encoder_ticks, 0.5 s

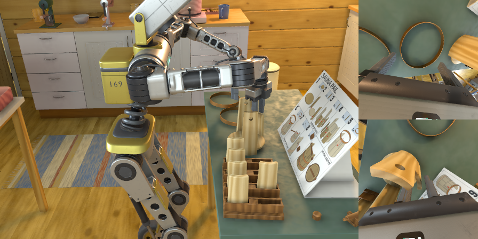R joints 95 -1 -105 73 -82 73 -62, 458 78 926, 5 5 -100, 71 70 7, 32. L joints 93 77 -113 105 -72 61 20, 385 315 884, 1 -39 -92, 2 -92 39, 110. Torso joints 422. Base. Camera 230 -1203 1581, -7 88 -47, 100 5 -4
3130,2032,849,2881,1112,2882,1347,32,3107,2924,765,3242,1230,2740,2279,110,422,0,0,2048

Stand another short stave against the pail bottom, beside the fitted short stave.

3192,2140,838,2931,1165,2912,1629,36,3108,2925,766,3243,1231,2742,2280,110,421,0,0,2048
